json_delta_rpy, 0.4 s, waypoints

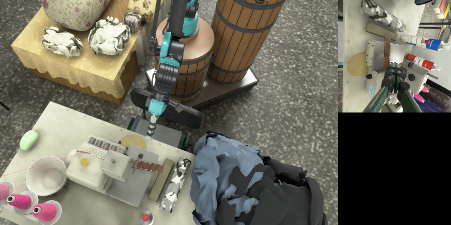R 681 598 234, 50 50 -71, 50 51 71, 0. Camera 789 942 1223, -20 -37 -91, -91 41 3

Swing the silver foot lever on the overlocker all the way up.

{"arm": {"position": {"x": 7.5, "y": 6.9, "z": -3.8}}}
